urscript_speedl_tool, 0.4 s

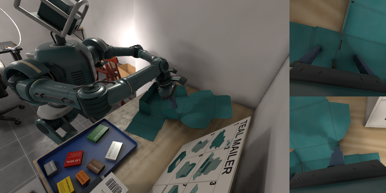R 151 409 520, 41 90 -13, -38 5 -92, 0. L 153 494 773, 32 94 -15, -41 -1 -91, 109. Base. Camera 512, 1 56 83, 100 -1 0

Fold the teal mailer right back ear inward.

speedl(in_tool([-0.097, -0.001, -0.045, -0.06, 0.22, -0.04]), a=5) # right
rq_move(254) # right
speedl(in_tool([0.000, 0.000, 0.000, 0.00, 0.00, 0.00]), a=5) # left
rq_move(0) # left
set_base([0.000, 0.000, 0.000])
